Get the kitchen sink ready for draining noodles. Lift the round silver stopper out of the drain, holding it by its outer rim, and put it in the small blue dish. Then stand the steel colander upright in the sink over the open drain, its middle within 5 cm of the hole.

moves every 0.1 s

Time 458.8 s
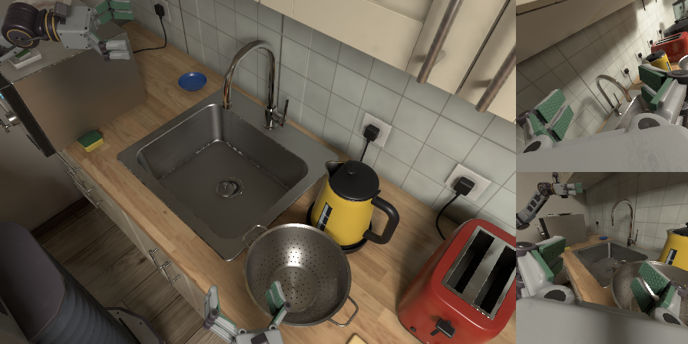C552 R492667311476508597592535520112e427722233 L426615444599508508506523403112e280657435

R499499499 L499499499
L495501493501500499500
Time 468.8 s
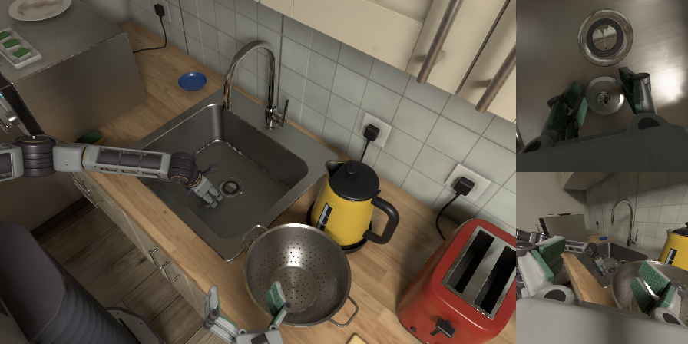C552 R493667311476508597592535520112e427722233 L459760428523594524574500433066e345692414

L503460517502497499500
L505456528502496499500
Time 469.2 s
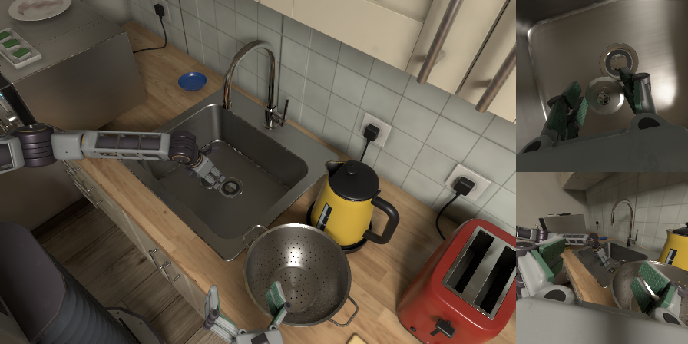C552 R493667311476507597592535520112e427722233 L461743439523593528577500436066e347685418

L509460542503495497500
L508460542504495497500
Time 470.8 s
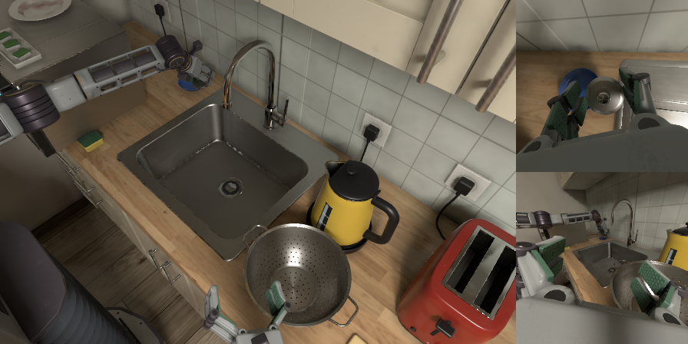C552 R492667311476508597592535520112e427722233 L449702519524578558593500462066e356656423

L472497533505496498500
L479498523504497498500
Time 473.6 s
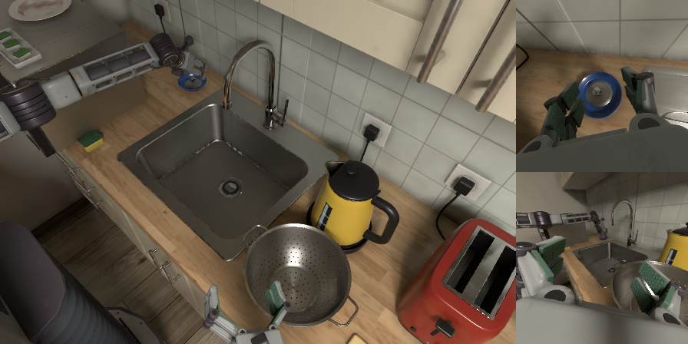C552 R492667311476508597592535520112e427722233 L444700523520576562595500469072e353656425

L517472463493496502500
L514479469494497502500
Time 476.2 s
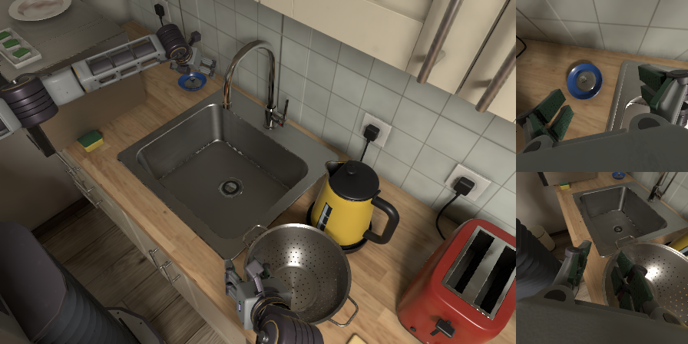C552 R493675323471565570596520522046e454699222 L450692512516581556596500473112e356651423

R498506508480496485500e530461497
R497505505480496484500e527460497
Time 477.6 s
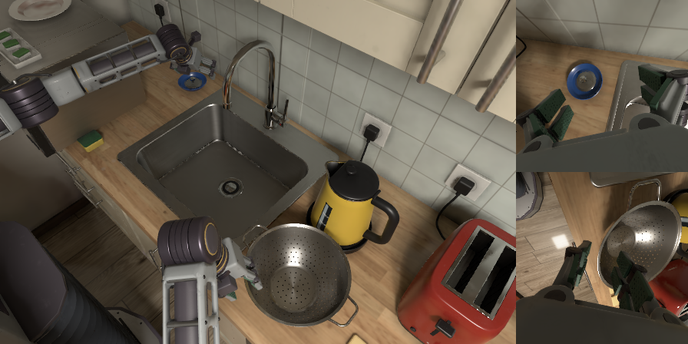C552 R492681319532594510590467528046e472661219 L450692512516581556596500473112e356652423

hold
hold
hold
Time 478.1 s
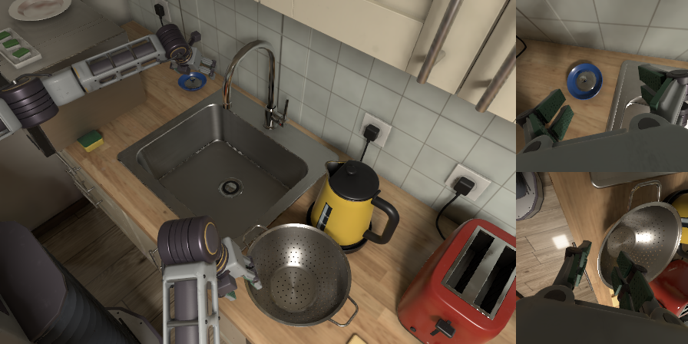C552 R491681320531594510590467528046e472661219 L450692512515581556596500473112e356652423

R497497499
hold
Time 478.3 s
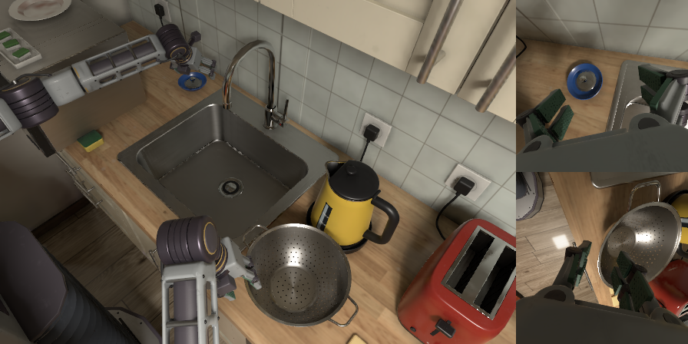C552 R491680319531594510590467528046e472661219 L450692512515581556596500473112e356652423

hold
hold
R502510502
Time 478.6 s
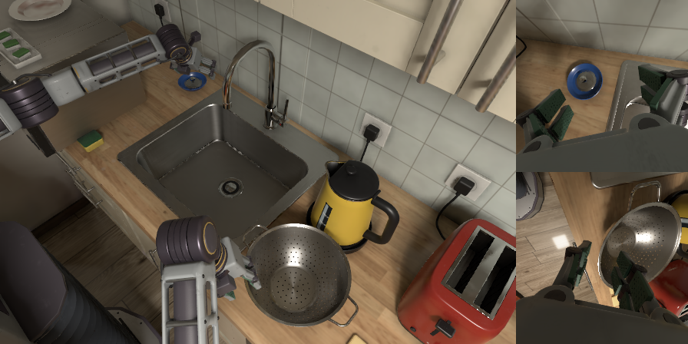C552 R491680319531594510590467528046e472661219 L450692512515581556596500473112e356652423

R505522505
R507530505500500501500
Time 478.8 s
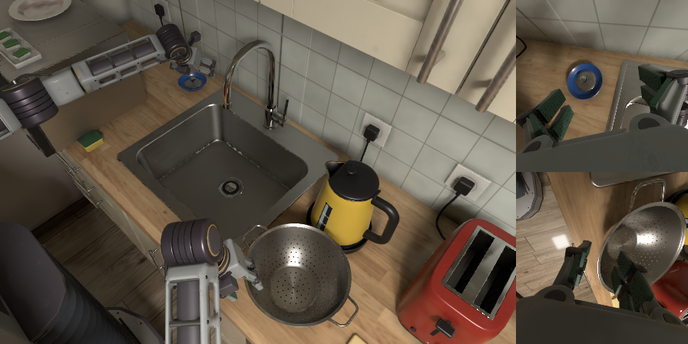C552 R492685321531594510590467528046e472662219 L450692512516581556596500473112e356652423

R508530504500500500489
R508526503
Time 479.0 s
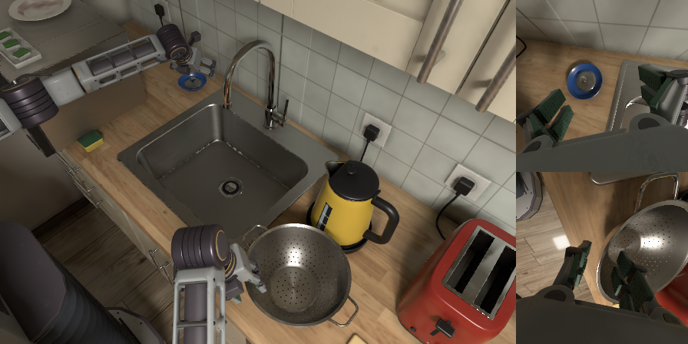C552 R494692322531595509590468528046e472663219 L450692512515581556596500473112e356652423

R505520502
R502511501
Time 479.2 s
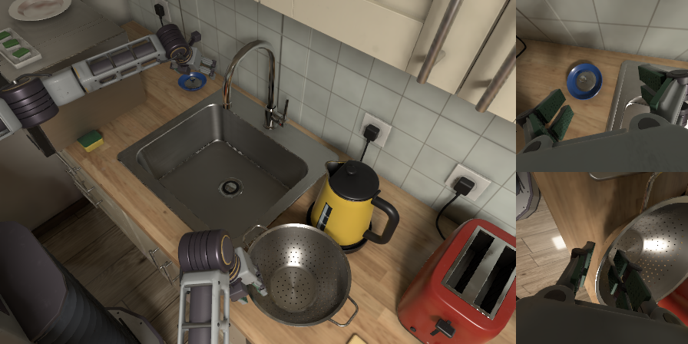C552 R496697322531595509590468528035e471664219 L450692512516581556596500473112e356652423

hold
hold
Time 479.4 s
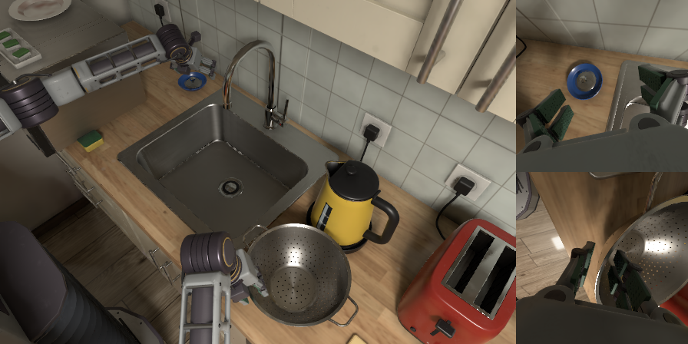C552 R496698322531595510590467528035e471664218 L450692512516581556596500473112e356652423

R499498499500500500465
hold
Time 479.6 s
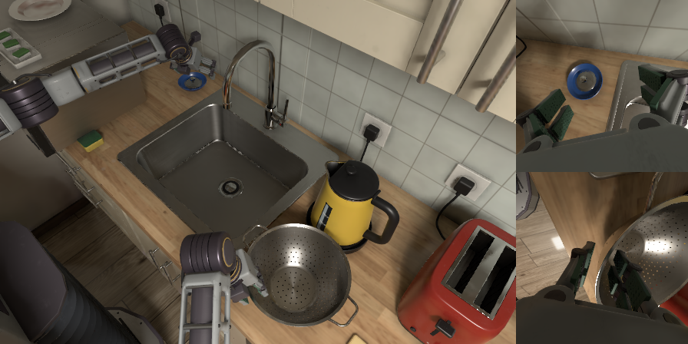C552 R496698322531595510590467528033e471664218 L450692512516581556596500473112e356652423

hold
hold
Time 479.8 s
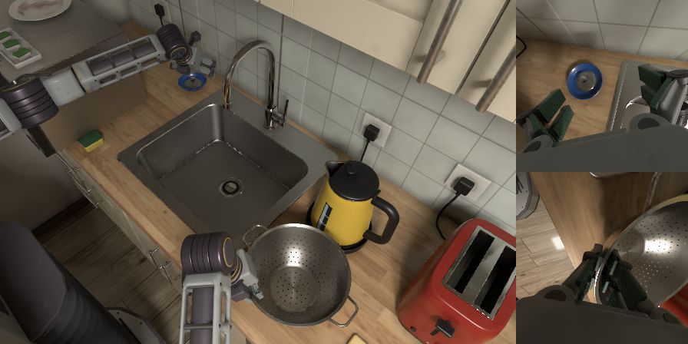C552 R496698322531595510590468528009e471664218 L450692512515581556596500473112e356652423

hold
hold
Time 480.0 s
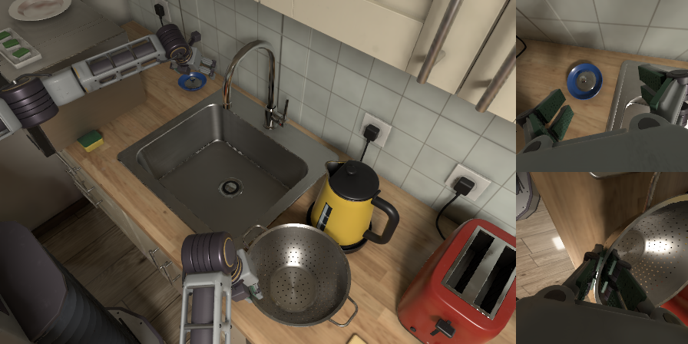C552 R496698322530595509591468528008e471664218 L450692512515581556596500473112e356652423

hold
hold
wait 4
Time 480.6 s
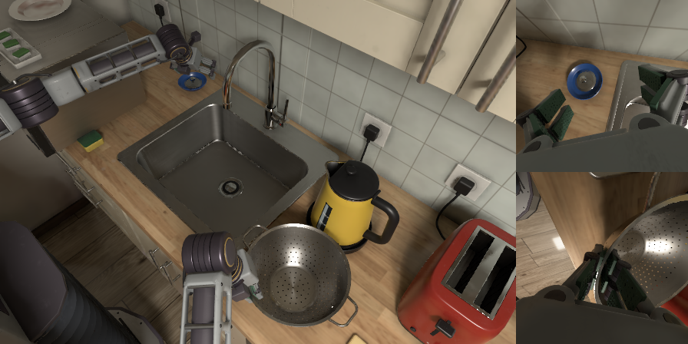C552 R496698322530595509591468528008e471664218 L450692512516581556596500473112e356652423

R498485500
R495472501500499499500
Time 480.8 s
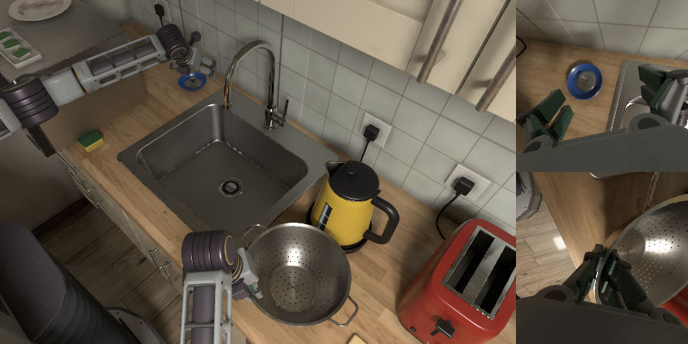C552 R496695322530595509591469528008e471664219 L450692512515581556596500473112e356652423

R485465507501493499500
R472468512501486498500
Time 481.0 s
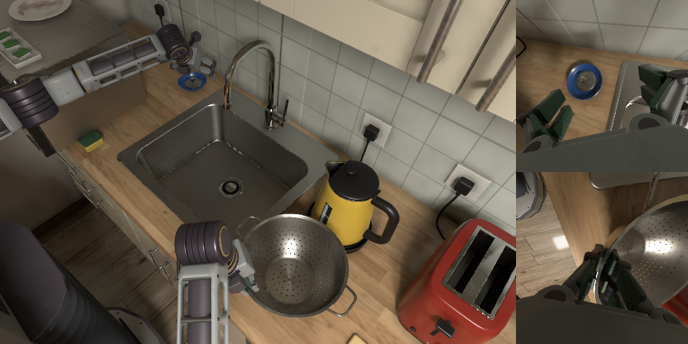C552 R493688324529595511589469534008e473665221 L450692512515581556596500473112e356652423

R465478515501482498500
R463489519501481499500
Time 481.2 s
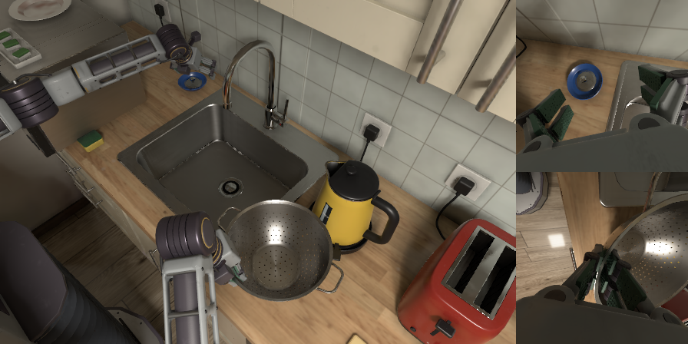C552 R485685327528595515583468546008e474666224 L450692512516581556596500473112e356652423

R466497525501482499500e508510525
R470499533501483499500e510513534
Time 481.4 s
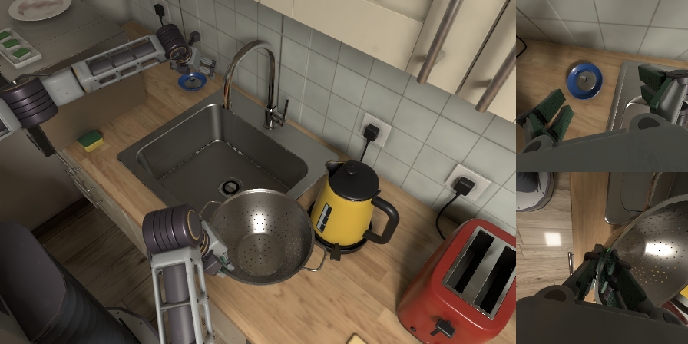C552 R479685333526595519576468556008e475668229 L450692512515581556596500473112e356652423

R475499541501484499500
R478500548501486499500
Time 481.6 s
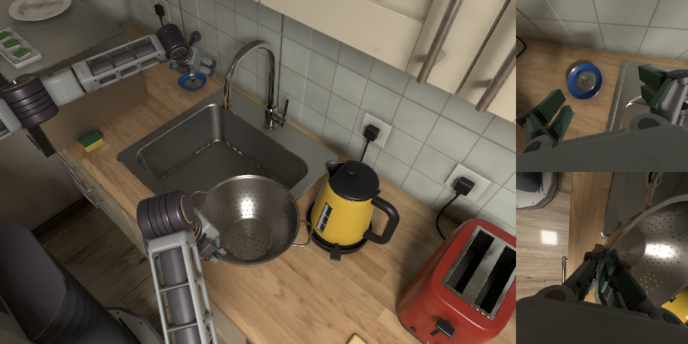C552 R474685342523595521570469565008e477672238 L450692512516581556596500473112e356652423

R483501552501488499500
R487502555502490499500
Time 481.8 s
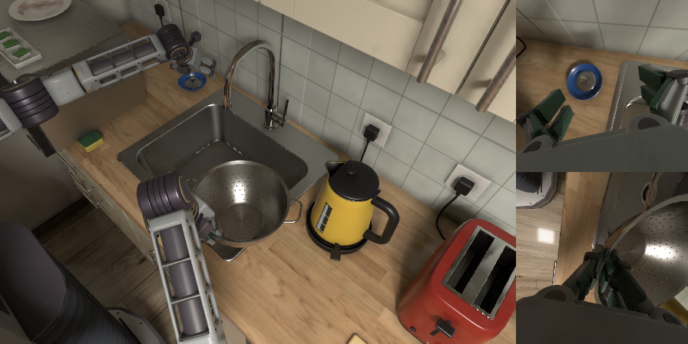C552 R471686354521595522564469571008e479676251 L450692512516581556596500473112e356652423

R490501556502491499500
R491501556502492499500e502494549 L497498498
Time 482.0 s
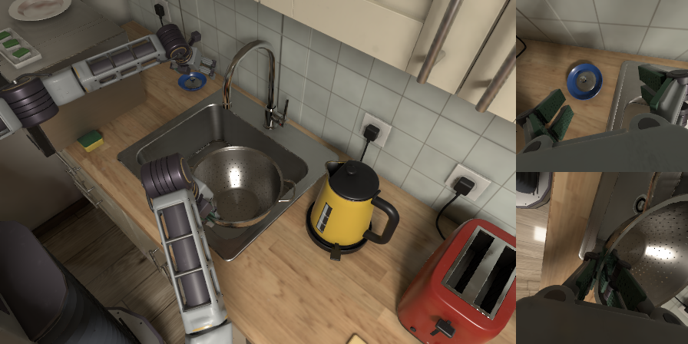C552 R469687366519595523559470575008e479678262 L450692512516581556596500473112e356652423

R492502556502492499500e504481542
R494502556503493499500e500484542
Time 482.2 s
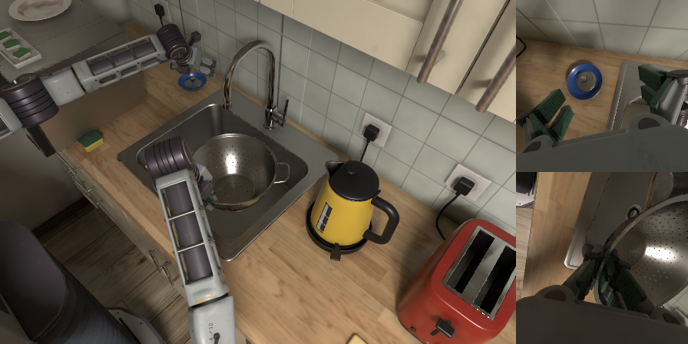C552 R468688378518595524555470578008e480674272 L450692512516581556596500473112e356652423

R494506555503493499500e494494543
R493512553502493499500
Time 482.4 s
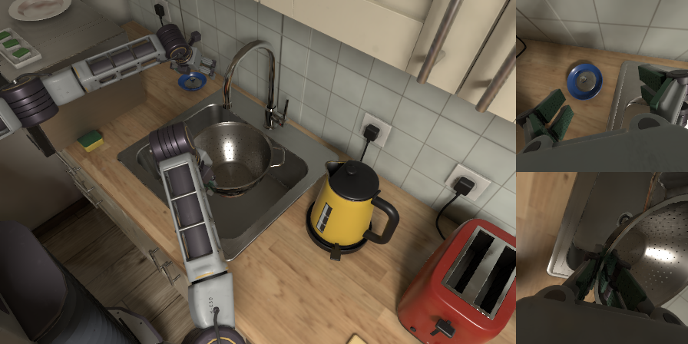C552 R467690390517595526550469581008e479672282 L450692512516581556596500473112e356651423

R494520549502494500500
R495529545503495500500
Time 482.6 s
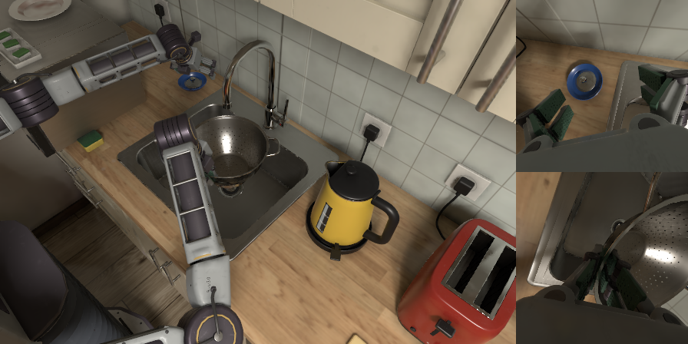C552 R466696401515595526547470583008e476672290 L450692512516581556596500473112e356652423

R497539536503497499500
R498546526502498499500
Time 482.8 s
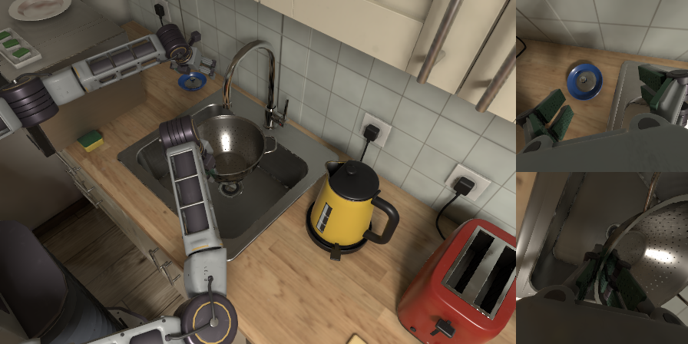C552 R465705408515595527544469584008e474674295 L450692512516581556596500473112e356652423

R500551518
R500554513
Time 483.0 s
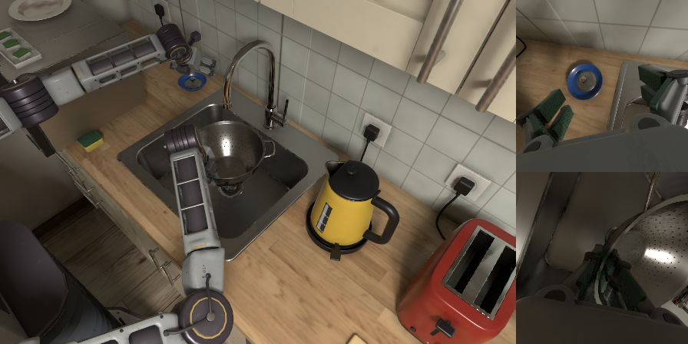C552 R465716412515595527544469584008e471677298 L450692512516581556596500473112e356652423

R500552509e488522503
R500546507
